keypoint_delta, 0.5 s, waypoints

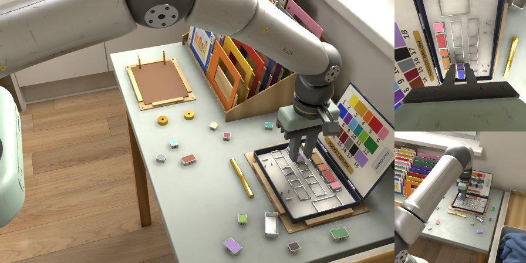R 217 690 695, 1 100 0, -95 1 -30, 22. Base. Camera 726, 0 67 74, 100 0 0

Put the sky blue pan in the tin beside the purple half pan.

R454482510508501487488500514 B500500500
